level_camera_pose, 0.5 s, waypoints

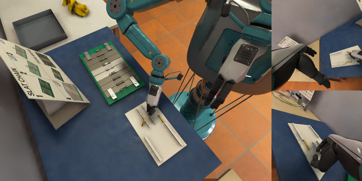R 73 680 281, 9 98 -17, -48 -11 -87, 5, tips 17 33 107, 18 61 108, 7 43 74. L 216 381 225, 0 100 0, 50 0 87, 96, tips 15 12 123, 21 -106 124, 4 -106 125. Base. Camera 702, -2 87 49, 100 2 0
R518670320509598483452489413005t500500500i500500500m500500500 L554595306500600500550500587096t500500500i500500500m500500500 B500500500

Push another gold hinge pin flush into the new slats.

R525669309511598486434497425012t500496500i499504500
